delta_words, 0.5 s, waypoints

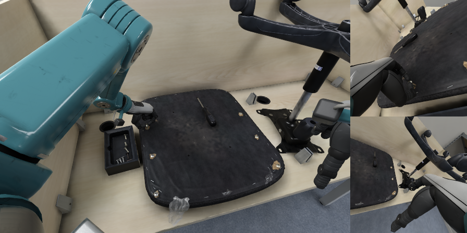R 253 250 174, 0 100 0, 51 0 86, 96, tips 15 -12 123, 21 106 124, 4 106 125. L -113 507 484, 5 100 2, -82 5 -56, 0, tips 18 -35 106, 18 -57 108, 7 -44 65. Camera 595, 0 69 73, 100 0 0

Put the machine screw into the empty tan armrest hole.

R right 0 L down 3 close 1t500497499i501504498m500500500
